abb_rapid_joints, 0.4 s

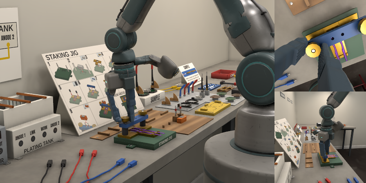R joints -17 27 117 -7 39 -143, 477 115 77, -3 -9 -100, -26 -96 9, 27. Torso joints 139. Base. Camera -689 866 454, 81 -55 -21, -56 -83 -1
MoveAbsJ [-16.8,26.9,117.0,-7.0,39.0,-142.8], vmax, fine, tool0;
g_MoveTo 27.1;
Set_torso [139.4];
Set_base [0.0,0.0,0.0];

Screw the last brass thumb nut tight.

MoveAbsJ [-16.2,27.3,116.4,-2.2,41.3,-104.3], vmax, fine, tool0;
g_MoveTo 16.0;
Set_base [0.2,0.0,0.0];
